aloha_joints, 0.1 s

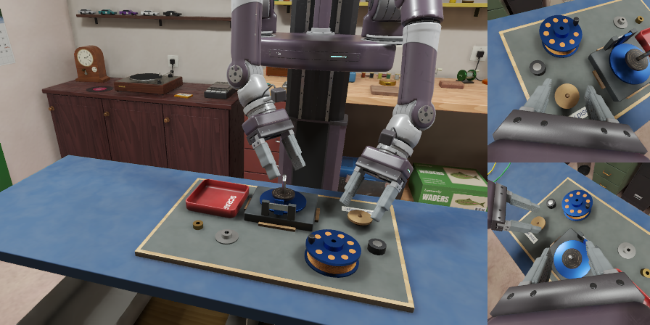R joints -11 42 41 83 122 31 18, 501 -2 121, 37 52 -77, 81 -58 0, 64. L joints 9 34 87 40 111 29 30, 502 160 54, 52 -37 -77, -57 -82 1, 65. Torso joints 886. Base. Camera 1166 93 441, -87 -25 -42, -28 96 1
[0.162, 0.585, 1.523, 0.693, 1.934, 0.503, 0.520, 0.69, -0.196, 0.741, 0.719, 1.450, 2.128, 0.541, 0.315, 0.69, 0.886, 0.000, 0.000, 0.000]

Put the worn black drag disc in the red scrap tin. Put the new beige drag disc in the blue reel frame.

[0.165, 0.648, 1.490, 0.691, 1.977, 0.514, 0.467, 0.69, -0.198, 0.818, 0.715, 1.406, 2.171, 0.556, 0.267, 0.69, 0.886, 0.000, 0.000, 0.000]
